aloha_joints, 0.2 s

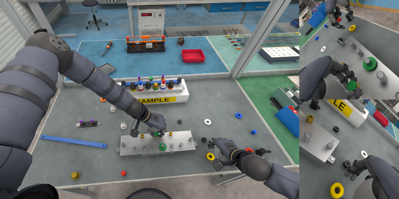R joints 5 68 -50 127 10 -49 61, 368 -254 51, 0 0 -100, 98 21 0, 43, tips 15 18 124, 24 76 126, 6 76 126, -10 40 66, -22 39 59. L joints 95 14 -146 98 40 3 44, 430 14 51, 0 0 -100, -7 100 0, 10, tips 27 -32 123, 27 -60 126, 6 -53 123, -10 -41 56, -22 -42 51. Torso joints 848. Base. Camera 127 9 694, 62 9 -78, 14 -99 0
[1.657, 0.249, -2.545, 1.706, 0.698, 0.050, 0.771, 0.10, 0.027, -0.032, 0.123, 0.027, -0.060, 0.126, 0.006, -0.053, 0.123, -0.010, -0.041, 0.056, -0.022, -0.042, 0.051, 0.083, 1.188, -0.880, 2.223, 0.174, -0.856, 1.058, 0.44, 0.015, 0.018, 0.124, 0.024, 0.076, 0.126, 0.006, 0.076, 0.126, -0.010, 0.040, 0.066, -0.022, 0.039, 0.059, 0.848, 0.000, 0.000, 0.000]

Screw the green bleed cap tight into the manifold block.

[1.669, 0.232, -2.552, 1.687, 0.282, 0.117, 1.138, 0.00, 0.008, -0.061, 0.110, 0.021, -0.041, 0.118, 0.006, -0.047, 0.119, -0.010, -0.043, 0.056, -0.021, -0.041, 0.051, 0.086, 1.195, -0.883, 2.231, 0.174, -0.858, 1.063, 0.45, 0.015, 0.018, 0.124, 0.024, 0.076, 0.126, 0.006, 0.076, 0.126, -0.010, 0.040, 0.065, -0.021, 0.039, 0.059, 0.846, 0.000, 0.000, 0.000]
